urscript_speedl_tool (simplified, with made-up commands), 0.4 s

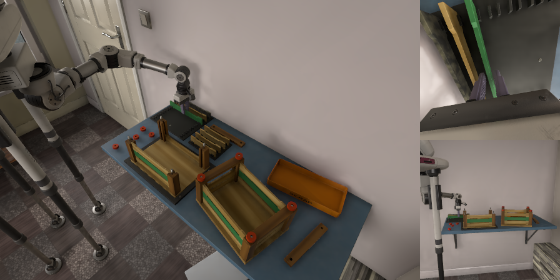R -132 840 1085, 0 100 -1, -66 0 -75, 20. Base. Camera 873, 0 70 71, 100 -1 0

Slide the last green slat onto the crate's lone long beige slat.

speedl(in_tool([0.000, -0.001, 0.011, 0.00, 0.00, 0.00]), a=5)
rq_move(255)
set_base([0.000, 0.000, 0.000])
